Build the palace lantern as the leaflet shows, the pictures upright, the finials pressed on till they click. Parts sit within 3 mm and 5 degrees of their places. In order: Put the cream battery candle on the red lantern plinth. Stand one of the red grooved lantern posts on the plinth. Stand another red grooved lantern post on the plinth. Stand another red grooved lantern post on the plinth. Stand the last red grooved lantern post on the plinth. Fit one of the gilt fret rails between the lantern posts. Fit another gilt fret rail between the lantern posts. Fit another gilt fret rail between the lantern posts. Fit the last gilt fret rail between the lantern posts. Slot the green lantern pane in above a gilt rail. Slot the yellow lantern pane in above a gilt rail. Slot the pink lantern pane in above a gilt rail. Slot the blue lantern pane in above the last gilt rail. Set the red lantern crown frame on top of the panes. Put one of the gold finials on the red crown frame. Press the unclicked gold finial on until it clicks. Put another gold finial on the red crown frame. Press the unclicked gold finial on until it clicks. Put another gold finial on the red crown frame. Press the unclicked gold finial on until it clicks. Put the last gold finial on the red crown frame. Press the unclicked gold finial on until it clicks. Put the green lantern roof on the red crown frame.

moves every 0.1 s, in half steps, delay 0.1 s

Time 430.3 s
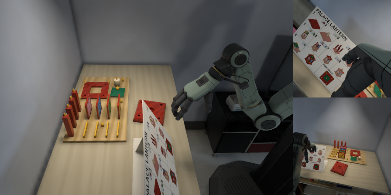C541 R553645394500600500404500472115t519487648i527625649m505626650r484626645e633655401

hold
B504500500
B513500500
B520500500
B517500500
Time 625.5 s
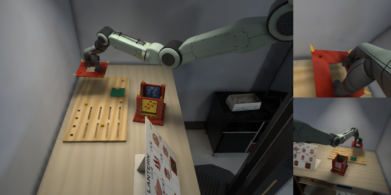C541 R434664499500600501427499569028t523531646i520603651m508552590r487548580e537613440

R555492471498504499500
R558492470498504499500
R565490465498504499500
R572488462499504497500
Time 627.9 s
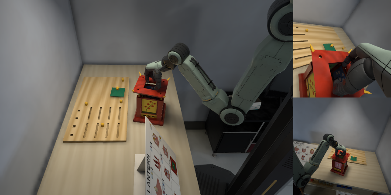C541 R516659456500600500443500582028t523531646i520603651m508552590r487548580e600653406

hold
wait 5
R502496497505496496500
R504494493508492493500
R503500495507494495500
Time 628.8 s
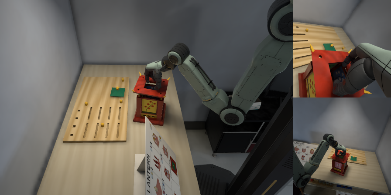C541 R516659456502600502441499581028t523531646i520603651m508552590r487548580e600653405

R503508499
R500510500
R500508500
R500506500
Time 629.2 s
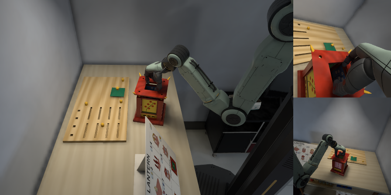C541 R517661456503600504440499580028t523531646i520603651m508552590r487548580e601653405

R500506500
R500506500
R500506500
R500504500
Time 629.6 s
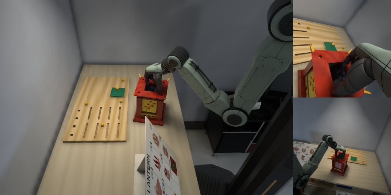C541 R517662456504600504440499580028t523531646i520603651m508552590r487548580e602653404

hold
hold
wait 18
R500504500
R500510500
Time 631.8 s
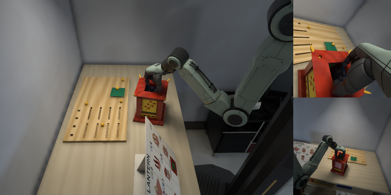C541 R517663456503600504440499580028t523531646i520603651m508552590r487548580e603653404

R501514498
R501512498
R500506500
hold
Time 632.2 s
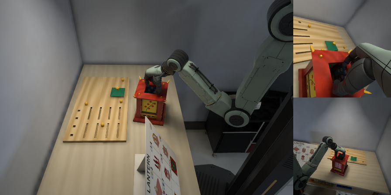C541 R517666456504600504440499580028t523531646i520603651m508552590r487548580e604653403

hold
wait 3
Rt497475502i499512498
Rt496481503i499500499
R499500502t496486503i499495499
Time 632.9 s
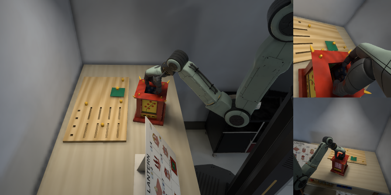C541 R517665456503600504440499580029t522527647i520599650m508552590r487548580e604653404

Rt498493502i500494500
Rt498498501i500494500
Rt499503500i501492500
Ri501490500
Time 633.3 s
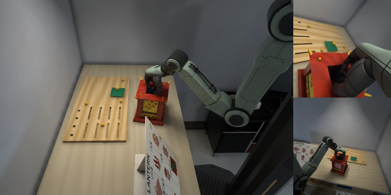C541 R516666456503600504440499580027t520525649i520590650m508552589r487548580e604653404

Rt500503500i500495500
Rt500503500i500496500
Ri500497500
Rt499501500
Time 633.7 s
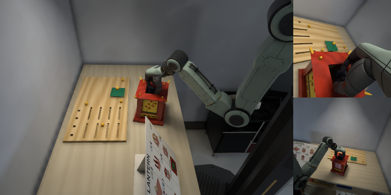C541 R517666456503600504440499580019t520530648i520583650m508552589r487548580e604653404

Rt500505499i501493499m500500498r500500498
Rt500510498i501489498m500500496r500500496
Rt500510498i501489498
Rt499496501i499505501m500500502r500500502
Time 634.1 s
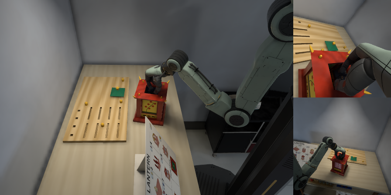C541 R517666456503600504440499580004t520539647i521573648m508552586r487548576e604653404

R499500502m500500503
hold
R498500503m500500501
R498500503
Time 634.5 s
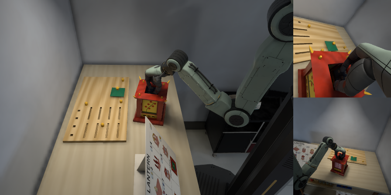C541 R516666456503600504440499580016t520531648i520582650m508552589r487548579e604653404

R498500503
R496500503
R496500503
hold
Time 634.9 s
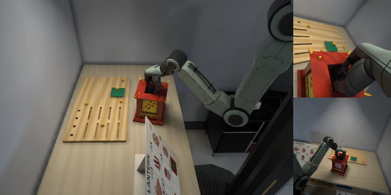C541 R516666457503600504440499580017t519531649i520582650m508552589r487548579e603653404

hold
R500478500
R498456503
R492442514
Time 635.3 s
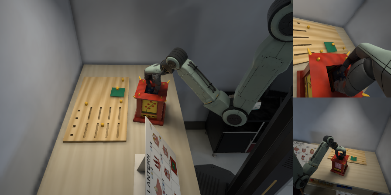C541 R515661457503600505440498580017t519531649i520582650m508552589r487548579e600653405

R482436529
R465450554498500499500
R452474578497500501500
R445494591497502501500
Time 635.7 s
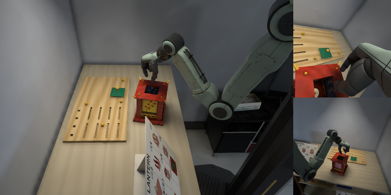C541 R508651469503600503440499580017t519530649i520582650m508552589r487548579e585650415

R444510592499502502500
R442520591
R443524590501502503500
R443526590499502502500
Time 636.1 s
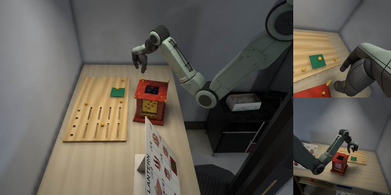C541 R494655492503600501441501581017t519530649i520582650m508552589r487548579e574644426

R443528590500502504500
R442530591
R444532588501502503500
R451538580501502503500
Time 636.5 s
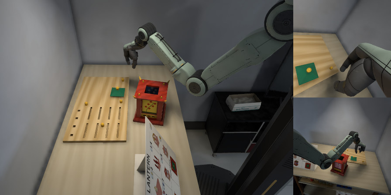C541 R483661510503600499442502581017t519530649i520582650m508552589r487548579e564636438

R455544573
R460556563503502504500
R466566552
R472578542501500503500
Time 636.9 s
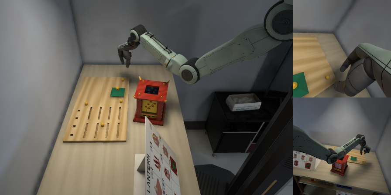C541 R474673524502600499442502582017t519530649i520582650m508552589r487548579e558627447

R480590528
R489594515503502504500
R497578505
R501556498
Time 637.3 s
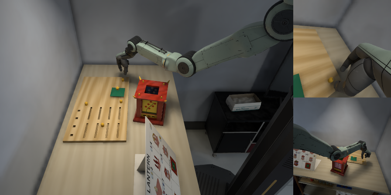C541 R471691529501600498443502582017t519530649i520582650m508552589r487548579e555623450

R499528497
hold
hold
R501502498
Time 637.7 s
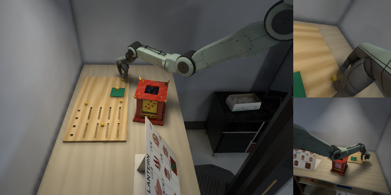C541 R471695529501600499443501582017t519530649i520582650m508552589r487548579e555623450

hold
Rt500501500i500499500
R499516502t500505500i500496500
R497540505500498500500i500495500
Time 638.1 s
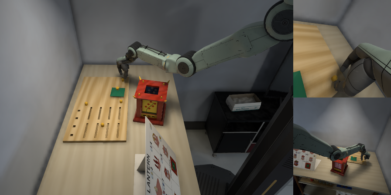C541 R471696529501600499443501582015t520532649i520581650m508552589r487548579e554622451

R497544505t500505500i501495500
R498534503t500504500i501495500
R499518502t500504500i501495500
R501506498t500504500i500495500
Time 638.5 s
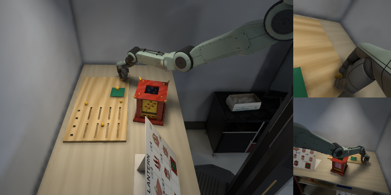C541 R470704530501600499442501582006t520538649i521574650m508552589r487548579e551618454

Rt500504500i500495500
Rt500501499i500498499
Rt500504498i501495498m500500499r500500499
R500484500t501508497i502491497m500500496r500500496
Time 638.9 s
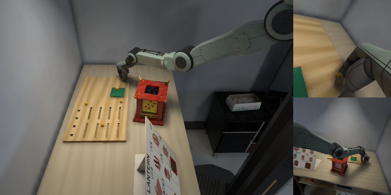C541 R470703529501600499442501582004t520539648i521572650m508552589r487548579e552618453

R500460500
R501438498i501492498m500500496r500500496
R506424494m500500496r500500497
R511424488501502498500m500500496r500500497
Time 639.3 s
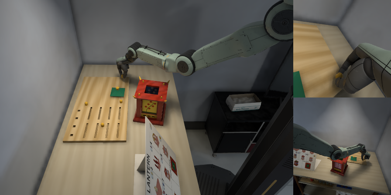C541 R471691529500600500442500582003t520540648i522571650m508552584r487549574e555624450

R521434479m500500496r500501497
R531444469498504499500
R540452461498506499500m500500496r500501497
R550460452498506499500
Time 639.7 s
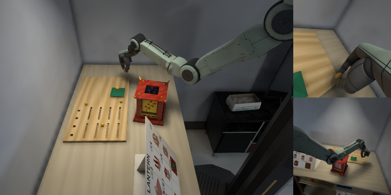C541 R477678522500600500445500583003t520540648i522571650m508553579r487550571e562632443

R556466444498506499500m500501497r500501497
R562468438498508499500
R568468432497510498500
R571468430497508496500m500501499r500501499
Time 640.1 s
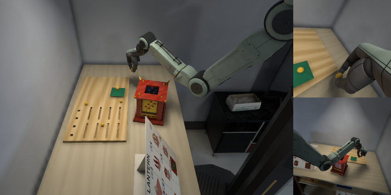C541 R491670509499600500450500587004t520540648i522571650m508554576r487551568e572642433

R571466430499508497500
R570466432498510499500
R570468432497510498500
R571468430497508496500
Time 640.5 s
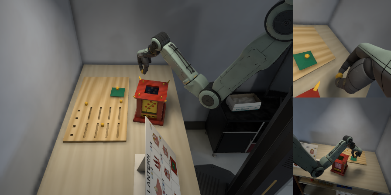C541 R507662493499600500456499590004t520540648i522571650m508554576r487551567e583648422

R571466430497508496500
R571468430497510498500
R570472432497510498500
R562484438497508496500
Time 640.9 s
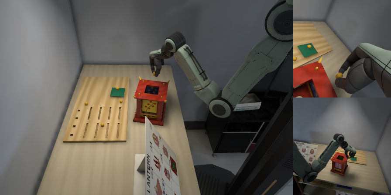C541 R523655477499600500463500593004t520540648i522571650m508554576r487551567e594652412

R552500449499506497500
R532518467
R514530487
R504524497
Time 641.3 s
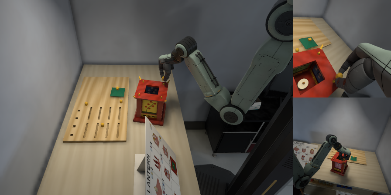C541 R531658470500600500465500594004t520540648i522571650m508554576r487551567e602653406

R500510500498502499500
hold
hold
R502504497
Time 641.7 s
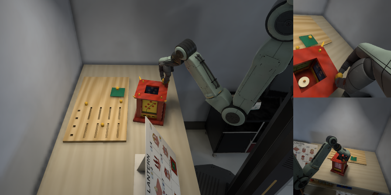C541 R531659470500600499466501594004t520540648i522571650m508554576r487551567e603653406

R505508496
R504510497
R500510500
R500512500
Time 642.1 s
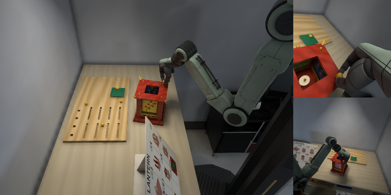C541 R532661469500600499466501594004t520540648i522571650m508554576r487551567e604653404

R500512500
hold
hold
hold
R500500500t500504500i500496499
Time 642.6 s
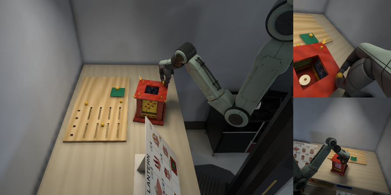C541 R532663469500600499466501594004t520540648i522571650m508554576r487551567e605653404

R500502500t501500500i500499500
Rt500499500i500501500
hold
Rt500499500i500501500
R500500500502500501500i500501500
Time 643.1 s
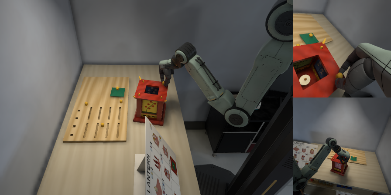C541 R532663469500600499466501594007t520538648i521573650m508554576r487551567e606653404

R501492498510498503500t500496500i499505500
R500484496518498505500i499504500
R500488496514500503500i499504500m500500502r500498504
R501496498i500502500m500498508r500497507
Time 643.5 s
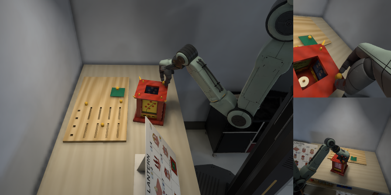C541 R531661469498600507465492593012t520534648i521577650m508554576r487551567e609654401

Rm500499505r500498509
Ri500501500m500499508r500499507
Rm500501505r500500505
Rt500499501
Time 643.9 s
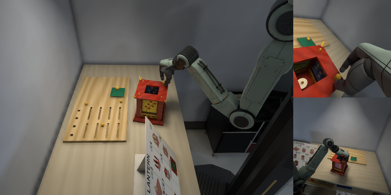C541 R532661469498600508465491593013t520534648i521579650m508552584r487548577e610654401

Rt500502501i500495500m499500504r500500502
Rt500504500i500494500
Rt500506500i501494500
Rt500506500i501494500m500500501
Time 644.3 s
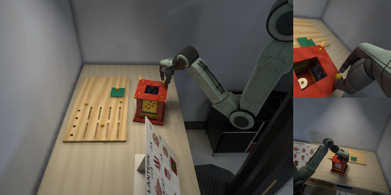C541 R532661469498600508465491593008t520536649i521575651m508553589r487548580e610654401

Rt500505500i501494500
Rt500505500i501494500
Rt500504498i500495498
Rt501507497i501493497m500500497r500500498
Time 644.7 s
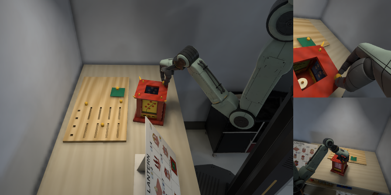C541 R532661469498600508465491593002t519540649i522570651m508553590r487548580e610654401

R500504500t501509497i501491497m500500496r500500497
R500508500r500500496
R500512500m500500497
R500516500r500501498
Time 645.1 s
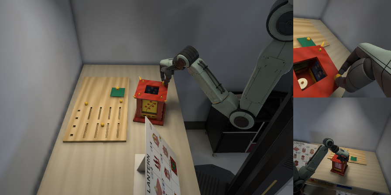C541 R532661469497600509465491593000t519542648i521569650m508553586r487548576e610653401

R500518500
R500520500
R500522500
hold
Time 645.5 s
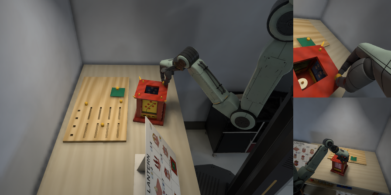C541 R532661469497600509465490593000t519542648i521570650m508553584r487549575e610653401

hold
R500502500t501504499i501495499
R498482499t500499500i500499500
R486458501498502499500i500501500
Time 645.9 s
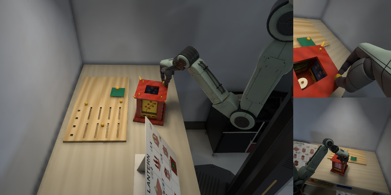C541 R531659469498600508466491594000t519542648i522568650m508553584r487549575e609654402

R471442502498506499500t500498500
R442452506497514501500t500495501i499507500m500500502r500499502
R415474509496522500500t500492501i499509500m500500503r500499503
R401496509495524497500t500489500i498511499r500499504
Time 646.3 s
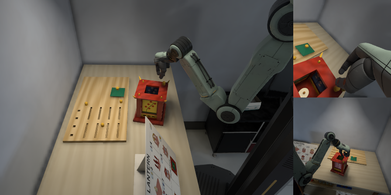C541 R519650470498600507476493597008t519537649i521575650m508553586r487548577e590652410

R397512509495526497500m500500502
R398520510496526500500t500497500i499504500m500500502
R401522509496524503500
R404528508496524503500
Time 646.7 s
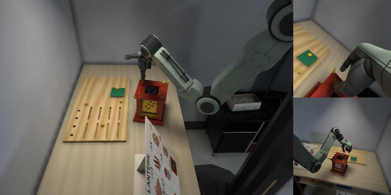C541 R497654472501600503495497600018t519530649i520582650m508553589r487548579e570645416

R407536510496522503500m500500501
R417548509496520503500
R427558507496518503500
R442572505498514503500
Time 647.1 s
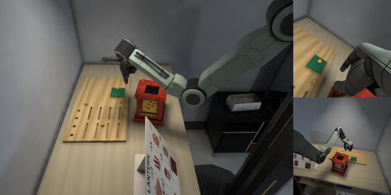C541 R478665474501600499512500599018t519530649i520583650m508553589r487548579e555636419

R459588504499510502500
R476600502501506503500
R490600501
R500588500
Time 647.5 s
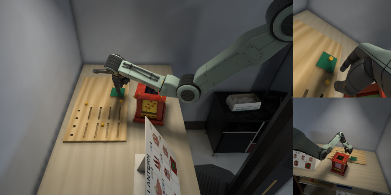C541 R471685474501600499517501598018t519530649i520583650m508553589r487548579e552634419

R502566501
R503538499499500502500
R503514499
hold
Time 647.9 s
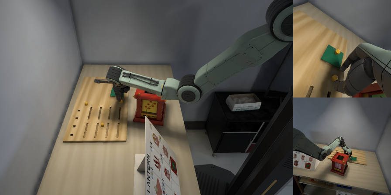C541 R471695474500600499518501598018t519530649i520583650m508553589r487548579e552635419

hold
R503524506t500501500i500498500
R504546509t501505500i501495500
R503542506i501494500
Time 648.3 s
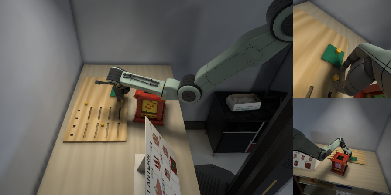C541 R472700475500600499517501598015t519532649i520581650m508553589r487548579e552635419

R501526503t500505500i500494500
R502514501t500504500i500494500
Rt500504500i501494500
Rt500504500i501494500
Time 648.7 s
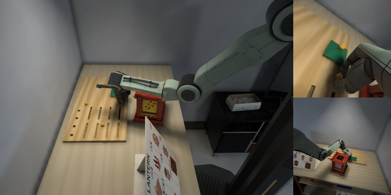C541 R472704476500600499517501598006t520538649i521573651m508553590r487548579e552634420

Rt500502500
Rt500504499i500496499m500500499
Rt501508497i501493497m500500496r500501497
R498498499t501509497i502491497r500500496
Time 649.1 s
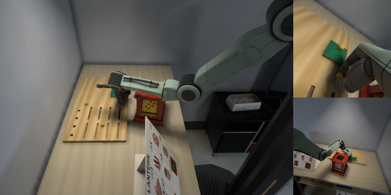C541 R472704476500600499517501598004t520539649i521571650m508553588r487548578e552634419

R500478500t501510497i502490497m500500496
R501452498500498500500m500500496r500500497
R506428494500496500500m500500496r500500497
R511410488500494500500t501509498m500500496r500500497
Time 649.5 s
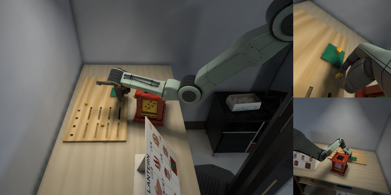C541 R473691475499600499515501599003t520539648i522571650m508553582r487548573e554636419

R518406480500490500500m500500496r500501497
R525410472500486500500r500501497
R534416464499482497500m500500497r500501497
R541422456499478497500
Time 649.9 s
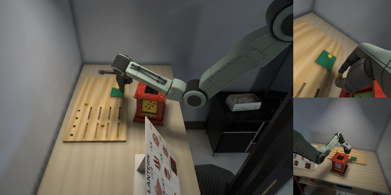C541 R478673469499600499505501600003t520539648i522571650m508553578r487549570e560640416

R546428450499474497500m500501497r500501498
R552432444499472497500
R556440440498470499500
R557448438498468499500r499502499
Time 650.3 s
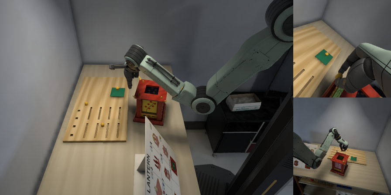C541 R489658457499600499484501599004t520539648i522571650m508554576r487550568e570645411

R551470446499472497500
R540494458499478497500
R525518472499486497500
R510534487498494499500
